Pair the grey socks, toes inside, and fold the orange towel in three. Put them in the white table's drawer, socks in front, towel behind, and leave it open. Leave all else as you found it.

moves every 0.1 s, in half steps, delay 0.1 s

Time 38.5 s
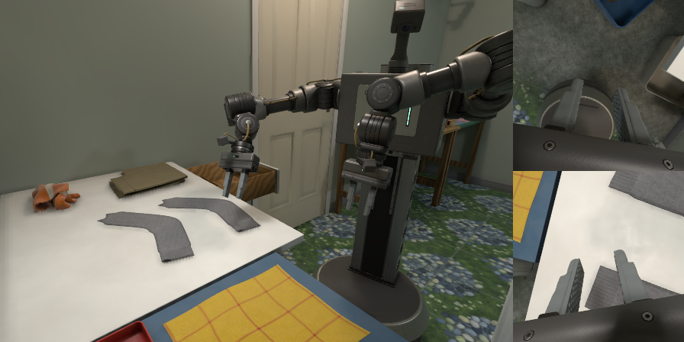C519 R483582443481582446411510545035e484534539 L567583422488599494419493558034e629490409

hold
hold
hold
hold
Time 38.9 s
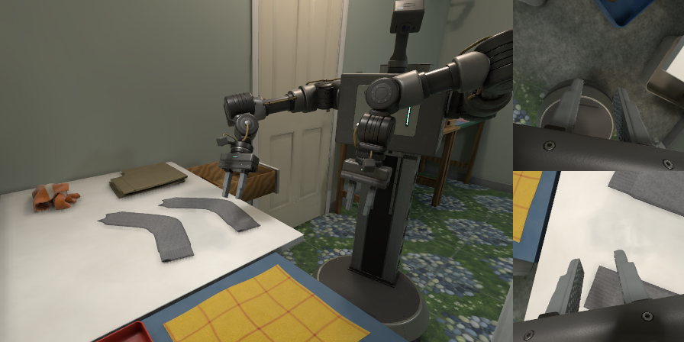C519 R483582443481582446411510545035e483534539 L567583423488599494419493558034e629490409

hold
hold
B502500498
B510500493
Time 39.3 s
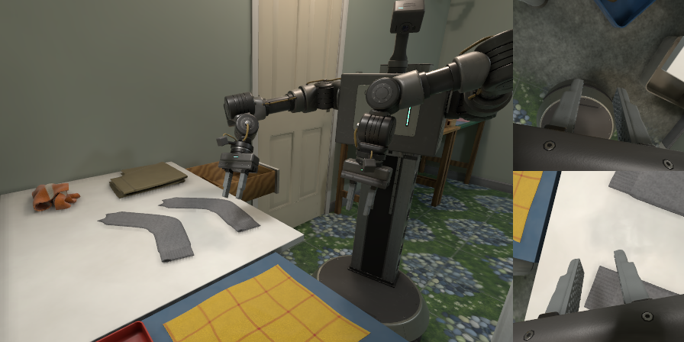C519 R483582443481582446411510545035e483534539 L567583423488599494419493558034e629490408

B521500485
B532500479
L493504497 B541499475
R496504498 B550499468
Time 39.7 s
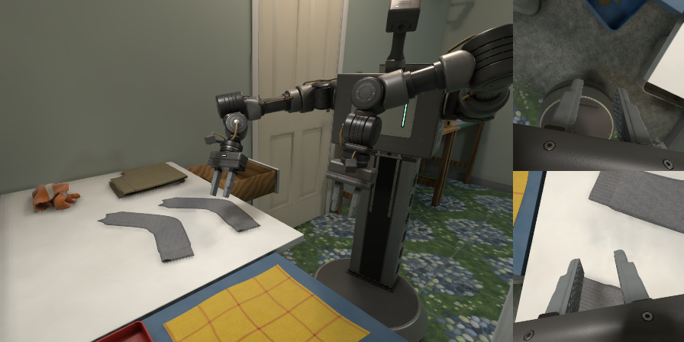C519 R468582445477582447415510552035e476534540 L551583418487599495423493564034e611490399

B555499463
R499500502 B561498457
L497502501 B564498452
B566497451
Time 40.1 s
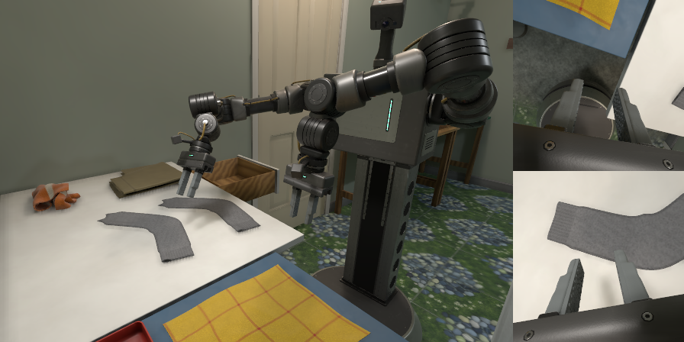C519 R440582447471582451422510562035e460534541 L519583410487599497432493573034e577490384

B566497450
R499500502 B563498453
B559498457
B553498460
